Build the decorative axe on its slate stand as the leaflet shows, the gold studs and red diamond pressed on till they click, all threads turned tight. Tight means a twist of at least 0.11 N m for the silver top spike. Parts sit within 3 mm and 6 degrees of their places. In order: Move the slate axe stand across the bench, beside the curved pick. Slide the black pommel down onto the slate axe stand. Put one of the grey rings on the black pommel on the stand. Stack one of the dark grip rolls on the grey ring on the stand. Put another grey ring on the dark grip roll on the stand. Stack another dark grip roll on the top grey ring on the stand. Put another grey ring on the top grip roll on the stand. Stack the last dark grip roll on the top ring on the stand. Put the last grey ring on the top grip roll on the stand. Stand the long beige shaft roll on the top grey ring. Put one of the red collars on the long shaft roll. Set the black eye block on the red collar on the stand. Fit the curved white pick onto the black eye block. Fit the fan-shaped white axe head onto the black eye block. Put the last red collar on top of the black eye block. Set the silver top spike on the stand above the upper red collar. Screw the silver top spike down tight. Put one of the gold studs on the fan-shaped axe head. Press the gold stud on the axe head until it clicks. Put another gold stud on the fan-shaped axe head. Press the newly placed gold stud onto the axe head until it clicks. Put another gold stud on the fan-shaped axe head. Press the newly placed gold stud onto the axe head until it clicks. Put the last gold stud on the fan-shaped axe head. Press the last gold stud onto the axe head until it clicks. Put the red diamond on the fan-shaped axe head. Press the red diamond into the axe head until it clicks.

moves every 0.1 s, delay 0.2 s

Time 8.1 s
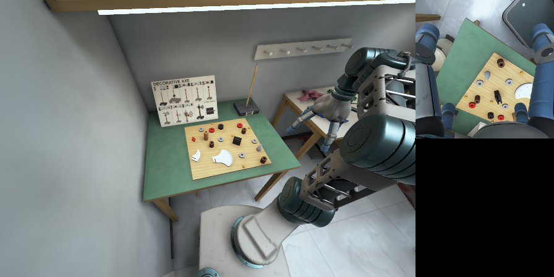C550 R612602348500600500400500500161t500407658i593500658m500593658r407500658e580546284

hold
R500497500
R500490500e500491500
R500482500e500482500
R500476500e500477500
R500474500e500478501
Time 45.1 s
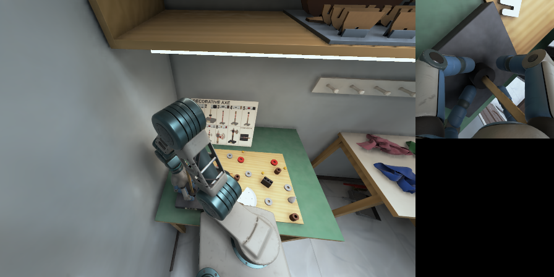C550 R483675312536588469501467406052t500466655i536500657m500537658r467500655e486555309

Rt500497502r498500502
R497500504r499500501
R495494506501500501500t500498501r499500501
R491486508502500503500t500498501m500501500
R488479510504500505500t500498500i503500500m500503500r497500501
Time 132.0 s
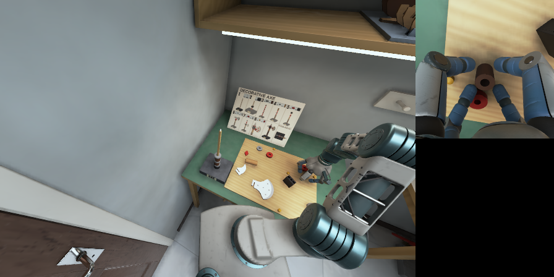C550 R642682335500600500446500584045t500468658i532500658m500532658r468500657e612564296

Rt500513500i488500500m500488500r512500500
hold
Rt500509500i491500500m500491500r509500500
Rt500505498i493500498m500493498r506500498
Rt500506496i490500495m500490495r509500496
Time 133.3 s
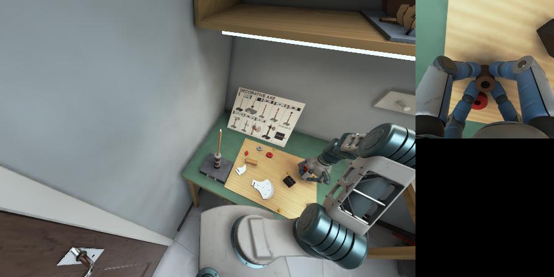C550 R642682335500600500446500584025t500479657i522500657m500523657r478500657e612563296

R485474505500493500500
R472470510499487500500
R461469513499482500500
R453468516500480500500e472486488
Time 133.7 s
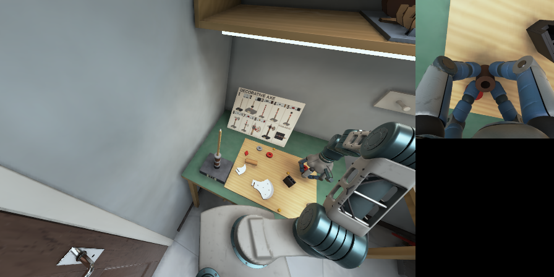C550 R638673336500600500441500581025t500479657i522500657m500523657r478500657e606558293

R449468515500480500500
R449466514500481501500
R449465514499482501500
R450463513499483501500
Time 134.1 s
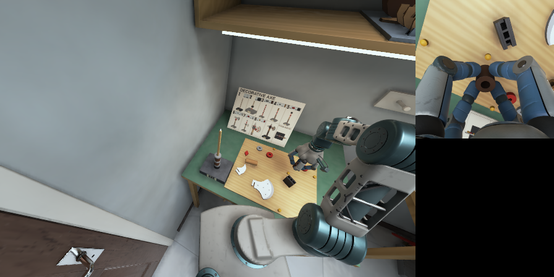C550 R618659342501600500421501561025t500479657i522500657m500523657r478500657e594551287

R450461510500485501500
R451459509500487501500
R452459507499488500500
R453458506499490500500
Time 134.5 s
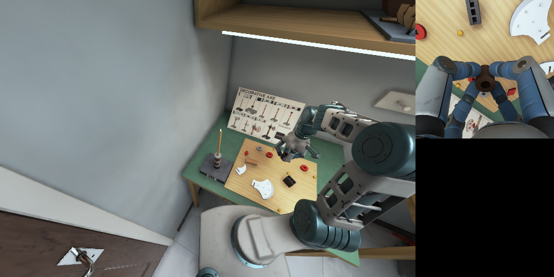C550 R597643347500600501409500541025t500479657i522500657m500523657r478500657e586547281

R453457504499491501500
R454456502500492501500
R454456501500493501500
R453456500499494501500
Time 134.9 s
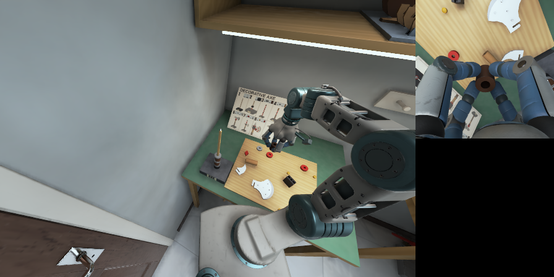C550 R578625349501600500404501527025t500479657i522500657m500523657r478500657e582546278

R453457499499495500500
R452458498499496500500
R450460497499496501500
R448463498500497500500
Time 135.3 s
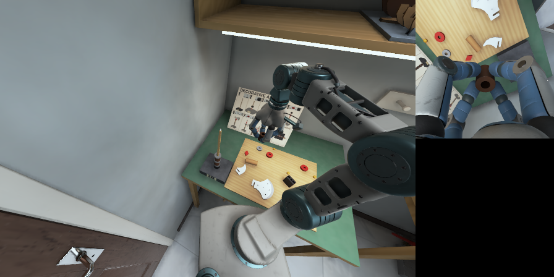C550 R558607349500600500402500519025t500479657i522500657m500523657r478500657e579546280

R446467499500497500500
R443476502
R442485505
R451496507499499500500
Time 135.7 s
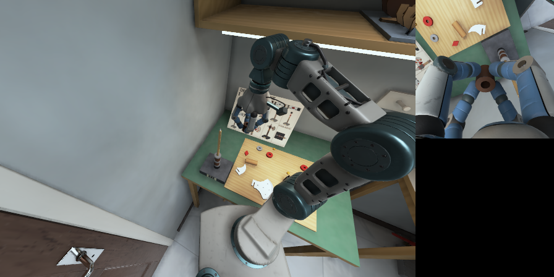C550 R536592348500600501401500514025t500479657i522500657m500523657r478500657e572546290

R463505507t500504498m500490495r508500496
R478509505
R490509502
hold
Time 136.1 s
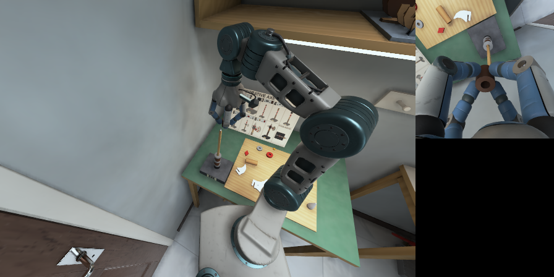C550 R518591350501600499401501513025t500479657i522500657m500522657r479500657e564546299

R500502500
hold
hold
hold
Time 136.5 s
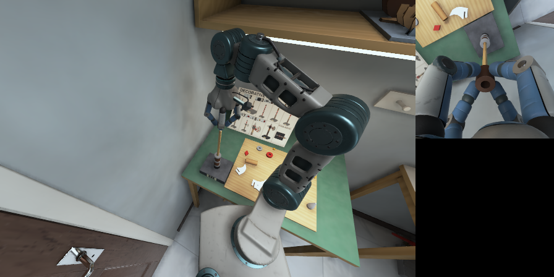C550 R517593350500600500401500513025t500479657i522500657m500522657r479500657e563546299

R500502500501500501500t500503499i493500497m500492497r506500497
R500505500t500502500i494500498m500494498r505500498
R501507500i495500498r504500499
R501509500i496500498m500495498r503500499
R500512500t500502499
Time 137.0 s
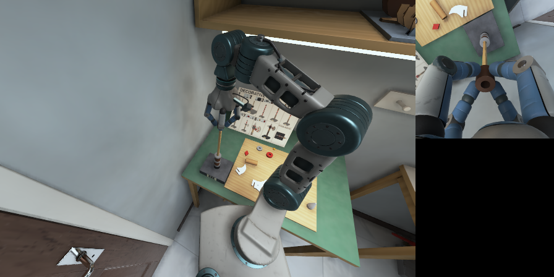C550 R517595350500600500401500513026t500478657i522500657m500523657r478500657e564546298

R500514500m500496498
R500519500
R500525500i497500499r503500499
R500528500501500501500
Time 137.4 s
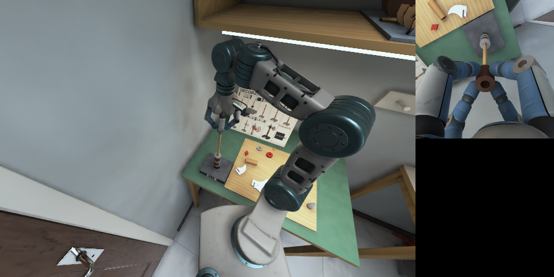C550 R517600351500600500401500513026t500478657i523500657m500523657r478500657e565546297

R500529499503500503500t500501500r502500499
R501526498508500506500m500496499
R503523498512501509500
R503520497516500512500t500502499
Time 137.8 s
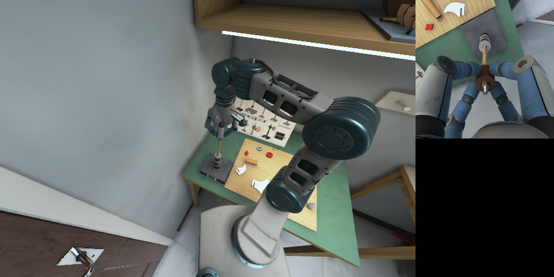C550 R517612350497600503401497513026t500478658i523500657m500523657r478500657e569546294

R503519497517500514500e529499463
R503520497517500514500
R502521496515500512500
R501527498510500508500
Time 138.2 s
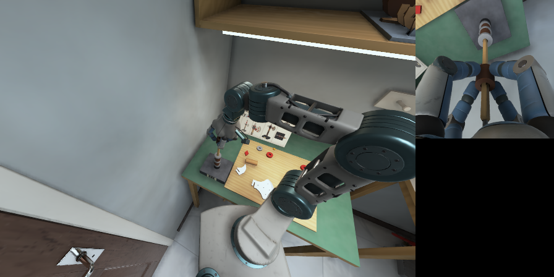C550 R517621350481595525403478511026t500478657i523500657m500524658r478500657e580546280

R501530499506500505500
R501532500
R500532500
R500528500
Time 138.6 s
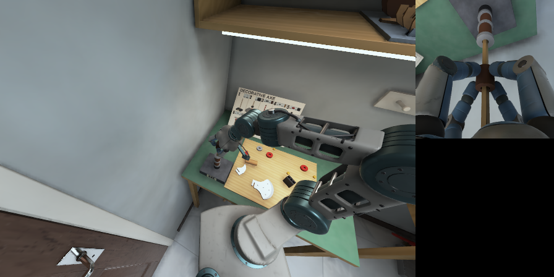C550 R517632350472588538406467507027t500479657i522500657m500524658r476500658e581546278

R500522500
R501515500
R500510500t500501500i499500500m500496499
Rt500501500m500499500r501500500
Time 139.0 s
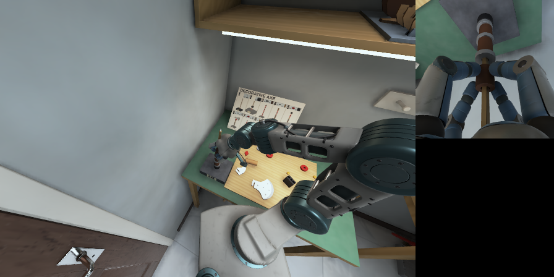C550 R517643350471588538406467507027t500479657i522500657m500524658r476500658e577546282

Rt500499500i501500500m500501500r499500500
Rt500497500i503500500m500503500r497500500
Rt500494500i505500500m500505500r495500500
Rt500489500i510500500m500508499r491500500
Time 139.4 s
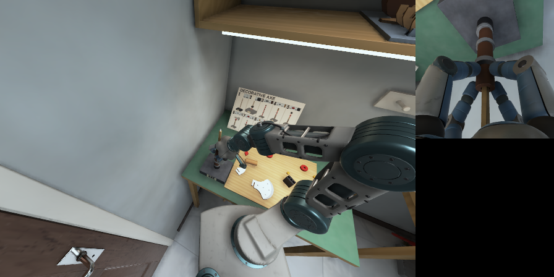C550 R517645350471588538406467507029t500478657i523500657m500525659r475500658e577546282

Rt500492500i507500500m500506499r494500500
hold
hold
hold
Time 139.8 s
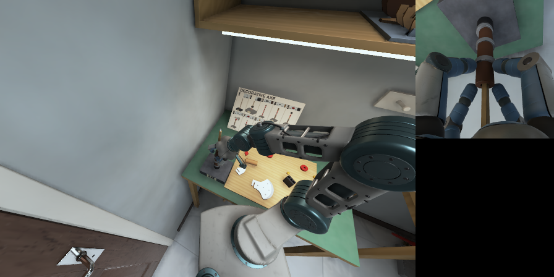C550 R517645350471588538406467507045t500468657i531500657m500532658r468500658e577546282

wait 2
R503494497
R505487493
R510481488m500499500
R514480484
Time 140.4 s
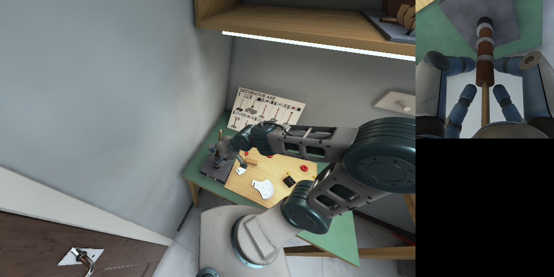C550 R519642348471588538406466507046t500468657i532500657m500533658r468500658e579546280

R520481482499499499500
R527485484498498498500t500496500i504500500m500504500r496500500
R535493496497496495500
R541502511496495493500
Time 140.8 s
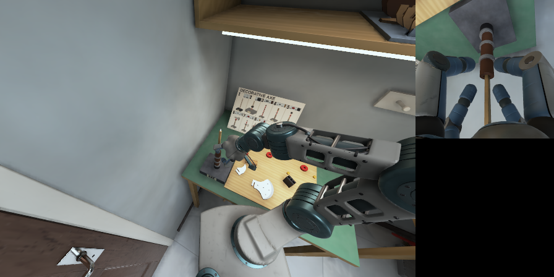C550 R527635342472589537406468506047t500467657i532500657m500532658r467500658e588547268

R542512526496495492500i502500500
R540521534496495492500
R537527538496496493500
R534532539496497494500
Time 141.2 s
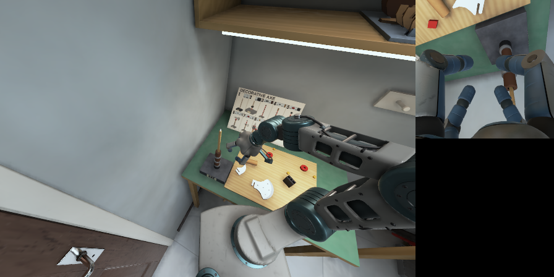C550 R544639350479593530402478500054t500464657i536500657m500536658r464500658e584546271

R533535538496498495500
R532537537496498495500
R533537535496498494500e499517551
R535537534496498494500
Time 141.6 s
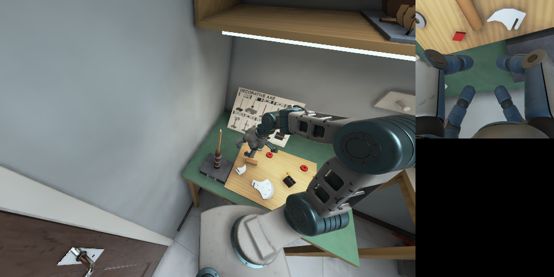C550 R558653365484596522401485497054t500464657i536500658m500536658r464500658e580549293

R538535532495498494500
R540532531493499494500
R542527528492500494500
R541522524491500494500
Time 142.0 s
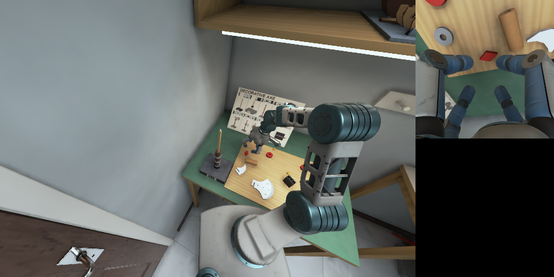C550 R574668378492599513400492495054t500464657i536500658m500536658r464500658e582558314

R535515519492500494500
R525509514494501495500
R513503507497501497500
hold
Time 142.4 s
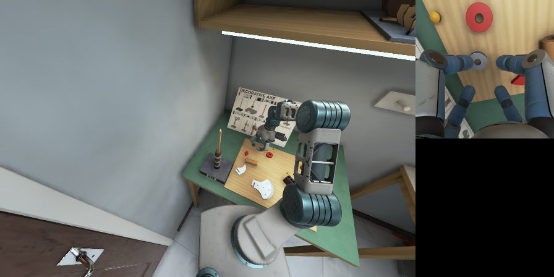C550 R589675386498600501400498495054t500464657i536500658m500536658r464500658e585567327

hold
R499500500
hold
R500504500500500499500
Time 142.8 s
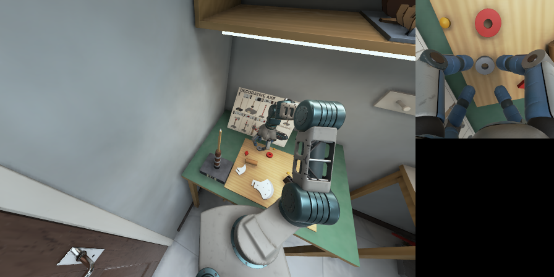C550 R591675386499600500400499496054t500464657i536500658m500536658r464500658e585567329

R500511500
R499517500
R500521499
R500518499
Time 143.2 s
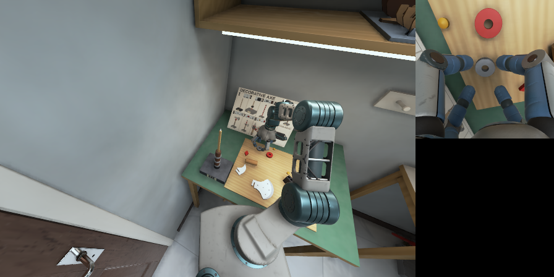C550 R590679386500600500400500496054t500464657i536500658m500536658r464500658e585569330

R500513500
R500506500
R500502500
Rr499500500
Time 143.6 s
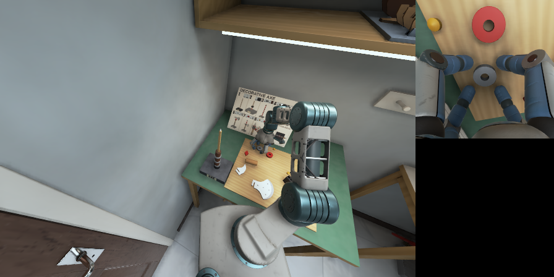C550 R590684387500600500400500496054t500464657i536500657m500536657r465500658e585572333

Rt500506500i494500500m500494500r506500500
Rt500512500i488500500m500488500r512500500
R500502499500500499500t500512500
Rt500502499i496500499m500496499r504500499
Rt500505498i491500497m500491497r509500497
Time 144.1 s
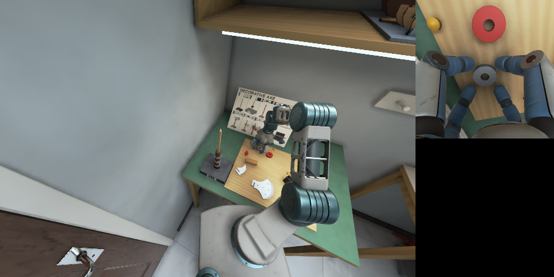C550 R590684387500600500400500496040t500471658i530500658m500530658r471500658e585572333

hold
hold
hold
hold
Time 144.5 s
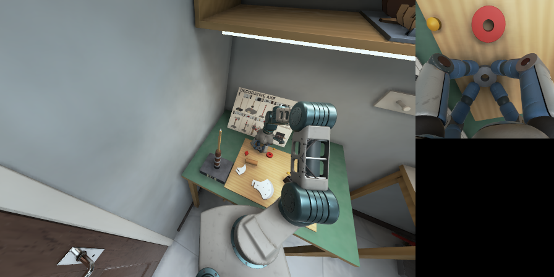C550 R590685386501600500400501496032t500475657i526500657m500526657r475500657e585572333

R501496500
R500488499
R494476497500502500500
R486467494500504500500
R475460489500507500500
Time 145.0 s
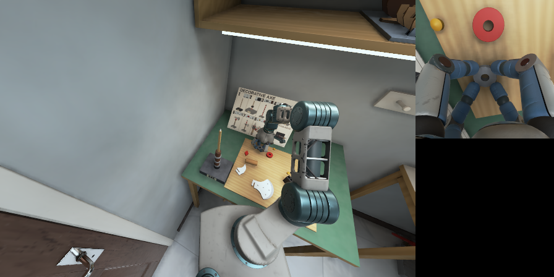C550 R590680386501600500400501497032t500475657i526500657m500525657r475500657e584569330

R466455485500509500500e486476471
R461452482500509500500
R461451479499508501500
R462451479499506501500
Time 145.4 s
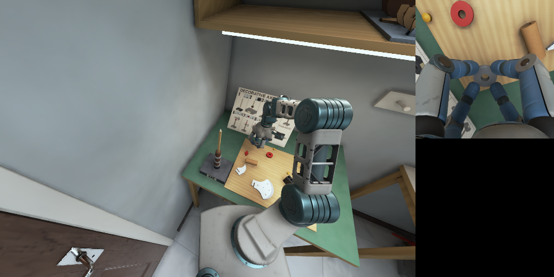C550 R577662380501600501400501508032t500475657i526500657m500525657r475500657e578558318

R463450479499504501500
R465448478
R466447478
R467446479
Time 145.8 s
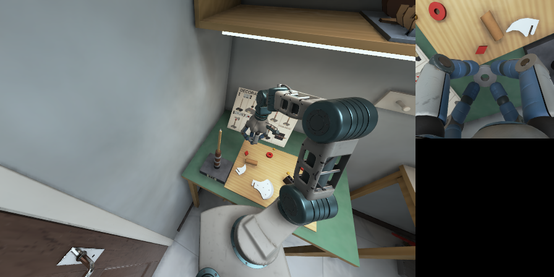C550 R562640371500600501401500515032t500475657i526500657m500525657r475500657e574550304

R468445479498499500500
R468445479498497500500
R468445479499495500500
R466447480499492500500
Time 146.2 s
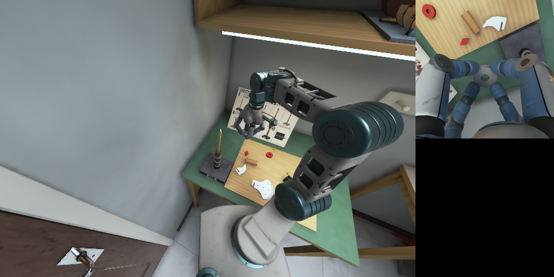C550 R548618362501600501401500513032t500475657i526500657m500525657r475500657e573547294

R462450480499489500500
R456459482499486500500
R453468485499484499500
R455485489499484500500
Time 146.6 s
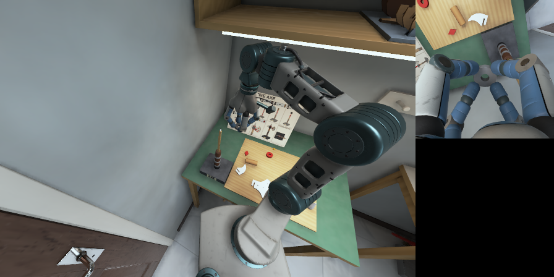C550 R533597354500600501400500499032t500475657i526500657m500525657r475500657e570546293

R461499493499486500500
R477507496499491500500
R490509498500495501500
R497506499500498501500
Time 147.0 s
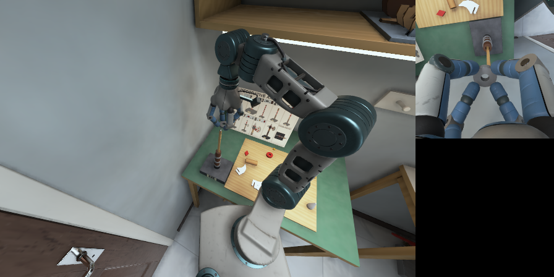C550 R518595351501600500402501480032t500475657i526500657m500525657r475500657e564546298

hold
hold
R499502501
R500505500t500502499i495500498m500495498r505500498
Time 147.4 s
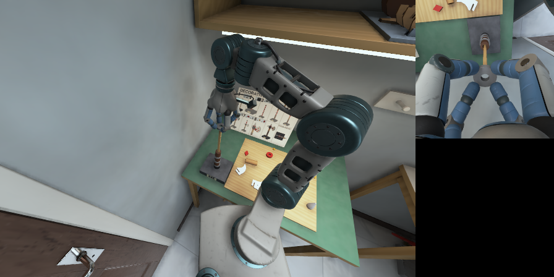C550 R517596350500600500402500478032t500475657i526500657m500525657r475500657e564546298

R500508500i496500498m500496498r504500498
R500509500t500501500i497500499m500497499r503500499
R500511500
R500513500m500497499
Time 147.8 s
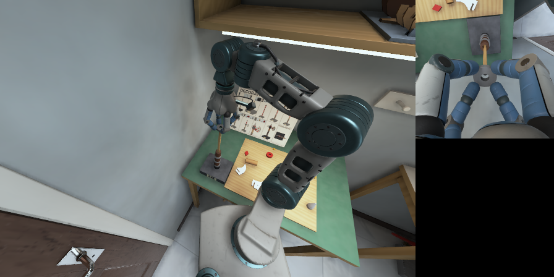C550 R517599351500600500402500478032t500475657i526500657m500526657r475500657e564546298

R500519500r503500499
R500524500m500498499
R500527500502501503500i497500499
R501526500504501506500
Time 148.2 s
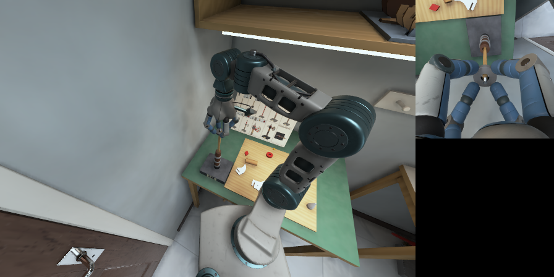C550 R517607351500600500402500478033t500474657i526500657m500526657r475500657e565546297

R502523499507500511500r502500499
R502521499509500515500
R502520498511500518500
R503519498512500519500
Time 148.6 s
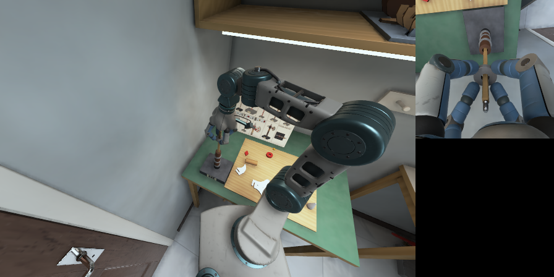C550 R517617351487599509403489478032t500475657i526500657m500525656r476500657e572546290

R502520499511500517500
R502522499509500514500
R501526500505500509500
R500528500503500505500
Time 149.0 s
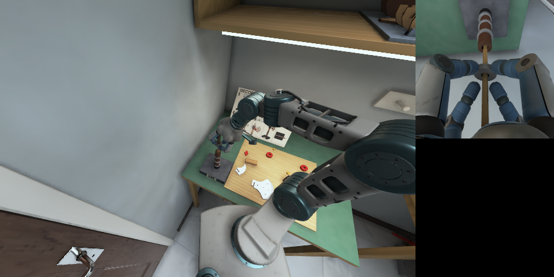C550 R517626350464591523408470475031t500475657i526500657m500524656r477500656e580546279

R499526501
R499521501
R499515501
R499510501i498501499
